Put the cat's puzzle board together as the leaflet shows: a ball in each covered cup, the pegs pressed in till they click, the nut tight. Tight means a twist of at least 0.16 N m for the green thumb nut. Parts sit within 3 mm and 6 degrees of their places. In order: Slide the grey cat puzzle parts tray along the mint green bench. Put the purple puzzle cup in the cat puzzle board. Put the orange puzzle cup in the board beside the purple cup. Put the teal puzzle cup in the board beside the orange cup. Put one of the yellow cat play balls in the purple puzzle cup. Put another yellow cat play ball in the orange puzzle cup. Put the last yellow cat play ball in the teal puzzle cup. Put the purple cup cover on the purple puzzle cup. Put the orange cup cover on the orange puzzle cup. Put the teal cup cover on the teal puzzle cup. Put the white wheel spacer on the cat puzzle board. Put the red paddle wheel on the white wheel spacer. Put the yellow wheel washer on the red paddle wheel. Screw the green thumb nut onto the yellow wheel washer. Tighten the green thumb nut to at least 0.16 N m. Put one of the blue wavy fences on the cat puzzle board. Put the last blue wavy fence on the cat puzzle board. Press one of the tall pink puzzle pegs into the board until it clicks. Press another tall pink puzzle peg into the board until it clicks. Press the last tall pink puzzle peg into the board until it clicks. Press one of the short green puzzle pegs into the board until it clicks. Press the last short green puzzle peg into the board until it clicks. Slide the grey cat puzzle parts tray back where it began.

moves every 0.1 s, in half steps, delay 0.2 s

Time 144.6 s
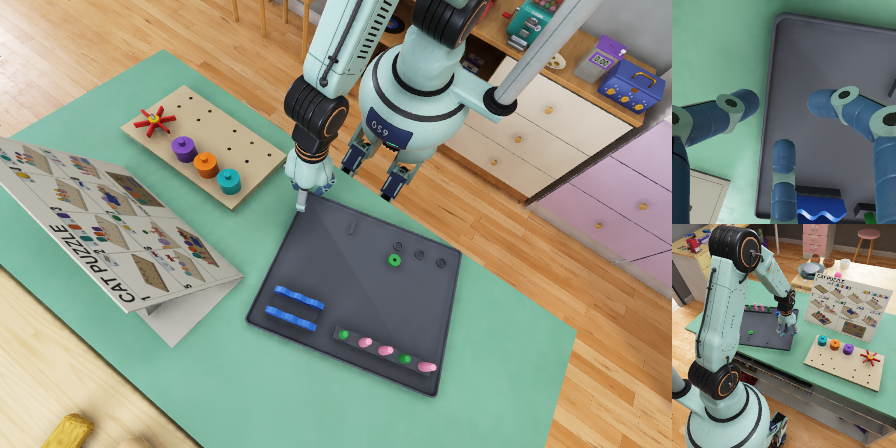C564 R505649336500600500574500433039t500472647i524514647m477513646e537515375

R592508448498488499500
R592510448499490497500
R592512448499490497500
R592514448498490499500
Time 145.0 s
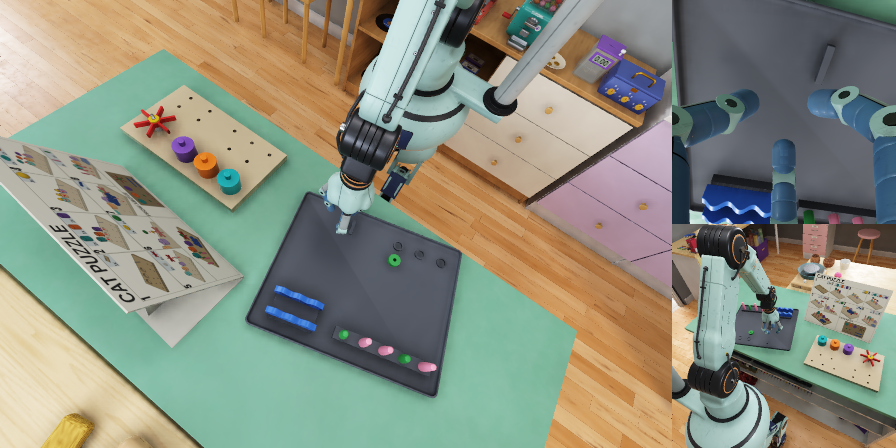C564 R528651324500600500581500441039t500472647i523514647m477513646e545515369

R591518450498492499500
R590522452499492497500
R579526455499494497500
R565532462498494499500
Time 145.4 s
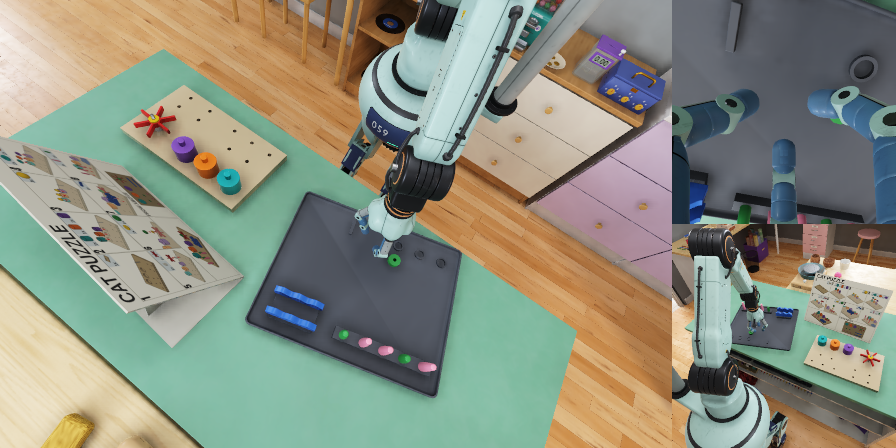C564 R546654315500600500584500446039t500472647i523514647m477513646e554518362

R542532477
R518528490
R507518497
hold
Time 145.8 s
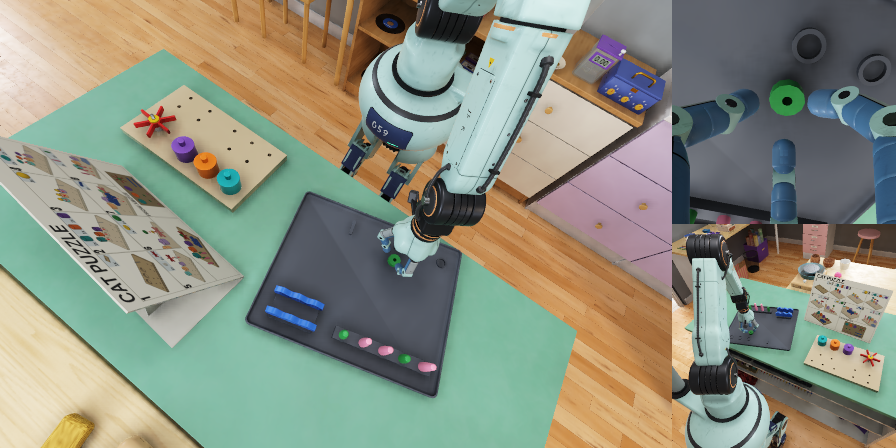C564 R560661307500600500586500449039t500472647i523514647m477513646e560524354

hold
hold
R498512499
R498526499502498501500
R500530500t500504498i495497498m505497498
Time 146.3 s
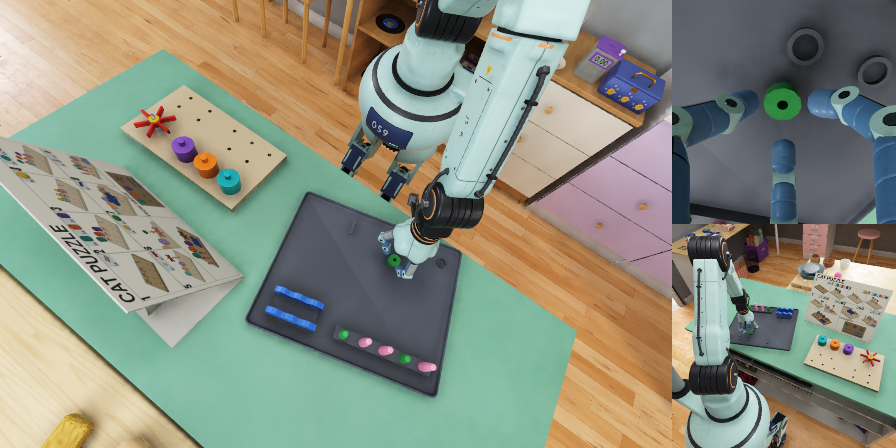C564 R561663307501600500586499449039t500472647i523514647m477513646e560525352

R500526500t500503500i498499500m502499500
R500514500t500504499i494497498m505497498
Rt500508498i490494496m510494496
Rt500501500i498499500m502499500
